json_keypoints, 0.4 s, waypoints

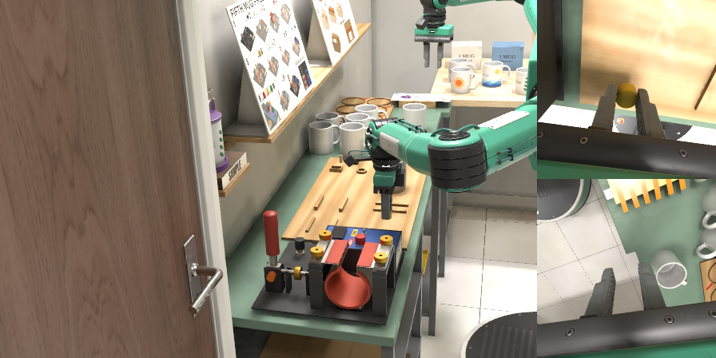R 454 -329 285, 0 -1 -100, 100 -8 0, 28. L 446 315 70, -1 0 -100, 9 -100 0, 23. Base. Camera 69 1851 849, 38 -84 -39, -92 -38 -7
{"right": {"points": [453.8, -327.9, 404.7, 430.3, -326.7, 284.6, 477.8, -330.7, 284.7]}, "left": {"points": [447.1, 315.3, 190.2, 448.2, 294.3, 70.2, 444.3, 336.6, 70.2]}, "base": [0.0, 0.0, 0.000]}

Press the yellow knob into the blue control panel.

{"right": {"points": [453.9, -328.0, 404.9, 430.3, -326.9, 284.8, 477.8, -330.9, 284.9]}, "left": {"points": [451.6, 341.2, 200.7, 451.8, 331.4, 80.7, 450.0, 351.3, 80.7]}, "base": [0.0, 0.1, 0.000]}
